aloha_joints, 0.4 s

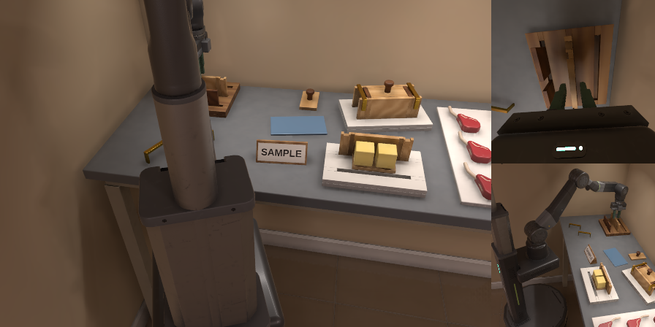R joints -1 54 48 0 78 -66, 723 -57 106, 0 0 -100, 92 -40 0, 26. Torso joints 457. Base. Camera -524 -8 704, 77 -12 -63, -18 -98 -4
[-0.013, 0.939, 0.833, -0.002, 1.368, -1.147, 0.24, 0.457, 0.000, 0.000, 0.000]

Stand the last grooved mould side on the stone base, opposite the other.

[-0.013, 0.947, 0.849, -0.002, 1.343, -1.148, 0.24, 0.457, 0.000, 0.000, 0.000]
